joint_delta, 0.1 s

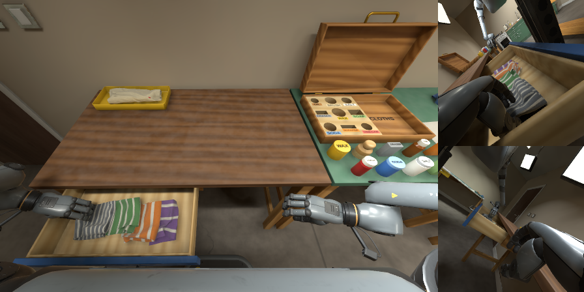R joints 71 99 -128 115 -159 -50 -154, 286 -237 845, 16 53 -83, 23 80 56, 34, tips 17 21 124, 26 72 124, 6 72 124, -15 72 121. L joints 23 91 -70 73 157 -73 -135, 300 513 763, 1 -18 -98, -1 98 -18, 32, tips 17 -23 124, 26 -71 125, 6 -71 125, -15 -70 121. Torso joints 666. Base. Head 0 52. Camera 125 0 1414, 62 0 -79, 0 -100 0

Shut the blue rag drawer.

R500500500500500500500501t500499499i500500500r500500500 L501513500512496506505501t500501500i500499500m500500500r500499500 B500500500 E501500
